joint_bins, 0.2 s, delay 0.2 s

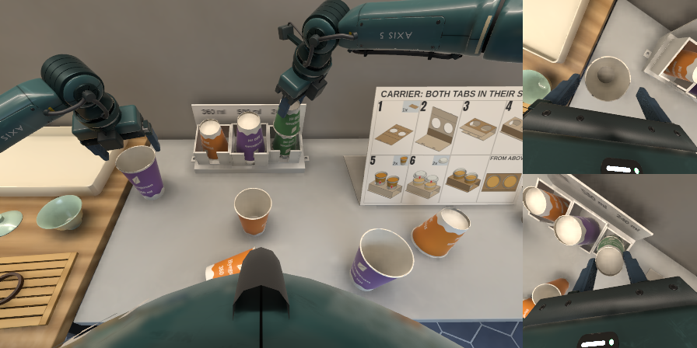R joints 105 21 -112 77 -85 57 10, 613 -70 226, 37 16 -92, 70 -70 16, 48. L joints 61 54 -59 103 -120 90 56, 519 299 170, 30 7 -95, 26 -97 1, 102. Torso joints 388. Base. Head 0 49. Camera 107 0 554, 66 0 -75, 0 -100 0

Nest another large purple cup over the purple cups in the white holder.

118 124 126 118 124 121 125 109 124 127 126 123 124 121 126 223 128 128 128 128 128 128
